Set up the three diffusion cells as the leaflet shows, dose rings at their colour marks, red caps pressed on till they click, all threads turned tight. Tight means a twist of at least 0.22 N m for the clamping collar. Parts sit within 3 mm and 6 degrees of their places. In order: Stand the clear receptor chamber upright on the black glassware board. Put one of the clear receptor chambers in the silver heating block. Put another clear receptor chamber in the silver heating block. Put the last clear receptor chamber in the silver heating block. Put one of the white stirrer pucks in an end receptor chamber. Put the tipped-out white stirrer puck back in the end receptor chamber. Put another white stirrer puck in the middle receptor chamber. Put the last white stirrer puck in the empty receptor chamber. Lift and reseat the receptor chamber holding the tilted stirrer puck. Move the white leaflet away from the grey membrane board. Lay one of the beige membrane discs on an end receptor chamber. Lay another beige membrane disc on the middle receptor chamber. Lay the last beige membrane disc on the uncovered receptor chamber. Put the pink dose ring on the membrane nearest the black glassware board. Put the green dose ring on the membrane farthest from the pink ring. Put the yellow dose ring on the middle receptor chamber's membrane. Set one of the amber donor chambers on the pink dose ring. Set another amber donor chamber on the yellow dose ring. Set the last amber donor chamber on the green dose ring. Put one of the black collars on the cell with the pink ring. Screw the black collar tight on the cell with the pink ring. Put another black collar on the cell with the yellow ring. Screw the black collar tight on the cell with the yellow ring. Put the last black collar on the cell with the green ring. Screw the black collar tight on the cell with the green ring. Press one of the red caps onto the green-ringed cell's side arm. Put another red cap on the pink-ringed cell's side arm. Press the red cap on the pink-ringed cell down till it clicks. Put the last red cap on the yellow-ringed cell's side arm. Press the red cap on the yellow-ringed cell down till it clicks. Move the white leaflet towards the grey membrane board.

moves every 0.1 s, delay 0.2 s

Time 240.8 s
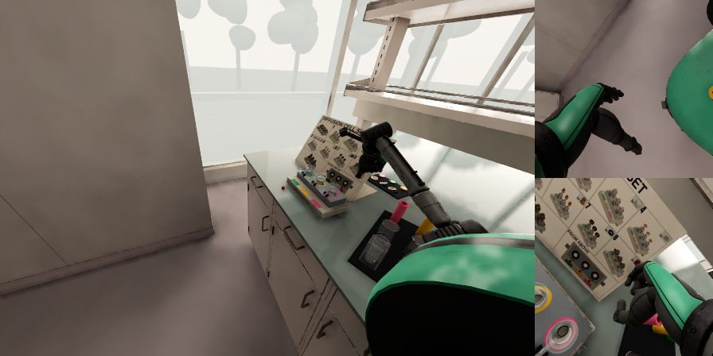C533 R601585397499600500573500568017t517524606i517570608m506543574r490540566l479539560e599566301 L424728205493598481546486412096t515512623i521394624m504394625r487393622l472396602e461602165 E468528

B500499493
B500499480
B499498465
B499497453
B499496441
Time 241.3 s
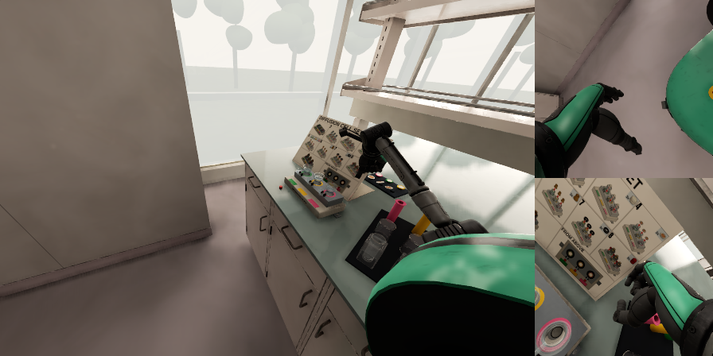C533 R601585397499600500573500568017t517524606i517570608m506543574r490540566l479539560e600566299 L424728204493598481546486412096t515512623i521394624m504394625r487393622l472396602e461602166 E468528

B499496432
B498496425
B498495423
B498495423
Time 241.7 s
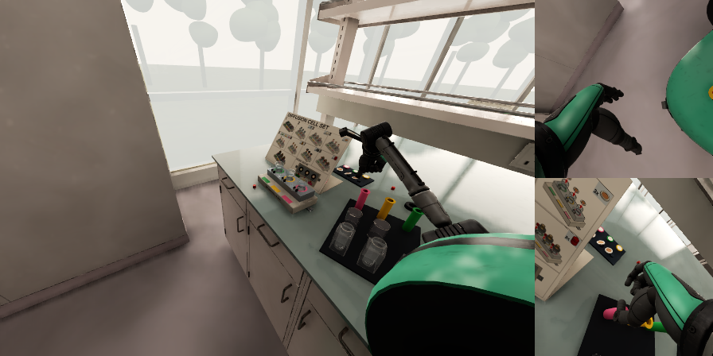C533 R601585397499600500573501568017t517524606i517570608m506543574r490540566l479539560e598566301 L424728205493598481546486412096t515512623i521394624m504394625r487393622l472396602e461602165 E468528

B498496426
B498496432
B499496442
B500497454
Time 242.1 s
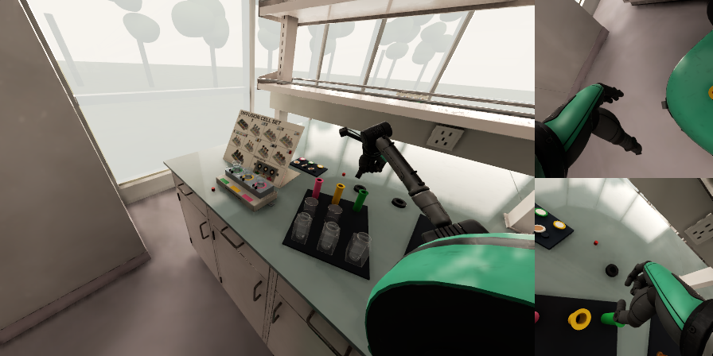C533 R601585397499600500573501568017t517524606i517570608m506543574r490540566l479539560e598566301 L424728204493598481546486412096t515512623i521394624m504394625r487393622l472396602e461602165 E468528

B500499468
B499499483
hold
hold
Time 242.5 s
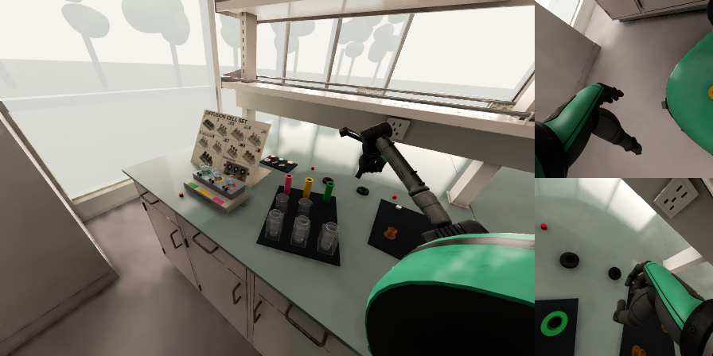C533 R601585397499600500573501568017t517524606i517570608m506543574r490540566l479539560e598566301 L424728205493598480546486412096t515512623i521394624m504394625r487393622l472396602e461602165 E468528

hold
hold
R510501499
R522504497
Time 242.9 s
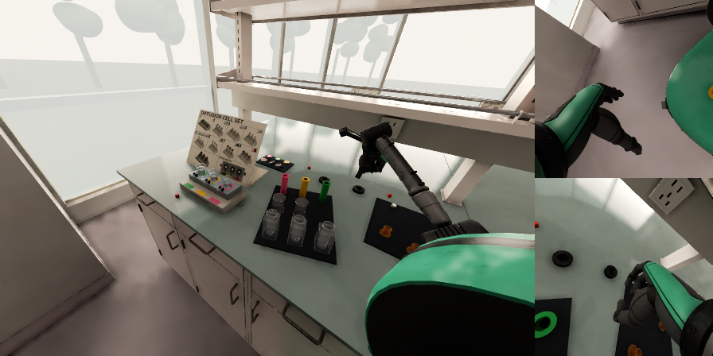C533 R601585397499600500573501568017t517524606i517570608m506543574r490540566l479539560e598566301 L424728205493598481546486412096t515512623i521394624m504394625r487393622l472396602e461602165 E468528

R534512496500499500500
R540520495
R542525495
R541526495
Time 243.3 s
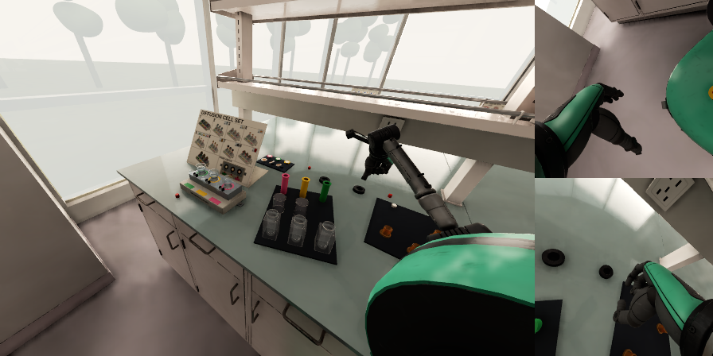C533 R609587396499600500573501569017t517524606i517570608m506543574r490540566l479539560e600567298 L424728205493598481546486412096t515512623i521394624m504394625r487393622l472396602e461602165 E468528

R541526495
R541526495
R541526495500499499500
R540526495
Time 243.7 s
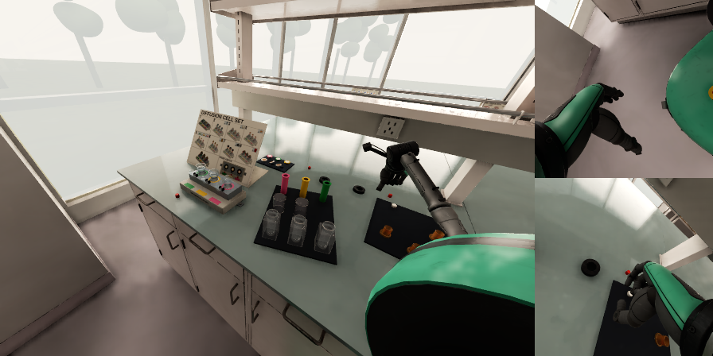C533 R628599394499600500572501569017t517524606i517570608m506543574r490540566l479539560e602570293 L424728205493598481546486412096t515512623i521394624m504394625r487393622l472396602e461602165 E468528

R534520496501499499500
R526512498501499499500
R515506499
R508503499
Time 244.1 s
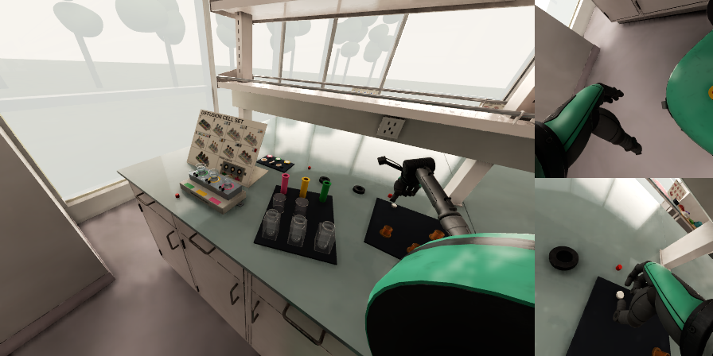C533 R643609392499600500571501570017t517524606i517570608m506543574r490540566l479539560e603570293 L424728205493598481546486412096t515512623i521394624m504394625r487393622l472396602e461602165 E468528

R503502500
hold
hold
hold
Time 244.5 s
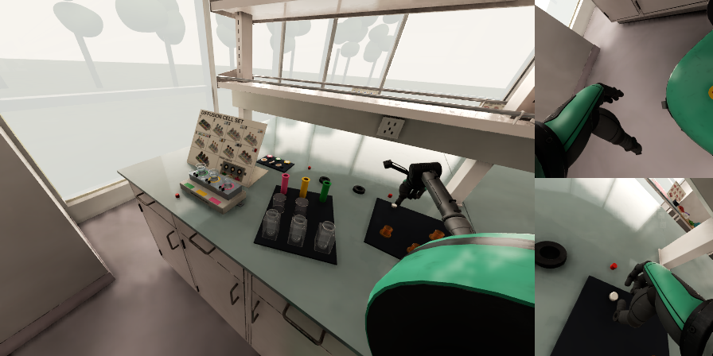C533 R647610391500600500571500571017t517524606i517570608m506543574r490540566l479539560e603569293 L424728205493598481546486412096t515512623i521394624m504394625r487393622l472396602e461602165 E468528

hold
hold
hold
R501500499
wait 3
R499505500
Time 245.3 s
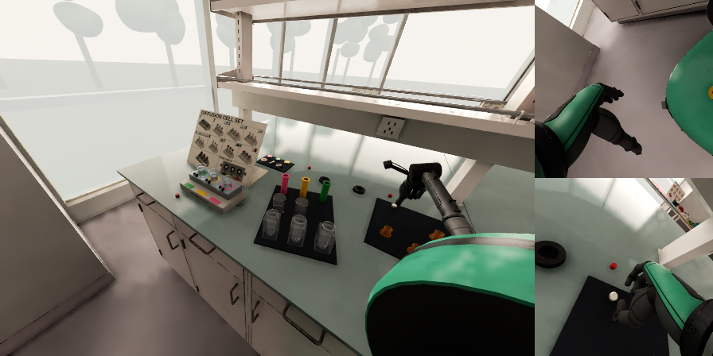C533 R647611391500600500571500571017t517524606i517570608m506543574r490540566l479539560e603569293 L424728205493598481546486412096t515512623i521394624m504394625r487393622l472396602e461602165 E468528

R498511499
R498516499
R499516500
R499514500
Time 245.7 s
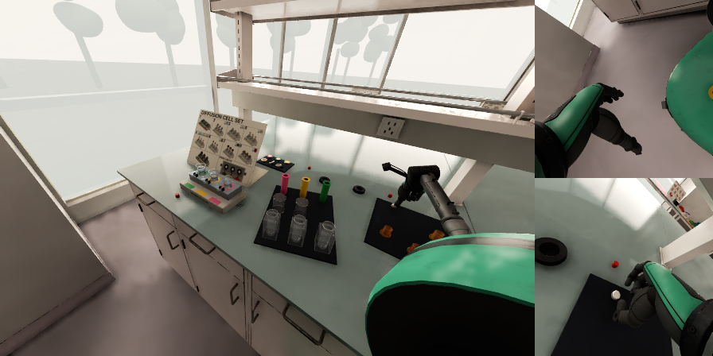C533 R647615391500600500571500571017t517524606i517570608m506543574r490540566l479539560e602571293 L424728205493598481546486412096t515512623i521394624m504394625r487393622l472396602e461602165 E468528

R500511500
R500507500
R500504500
hold
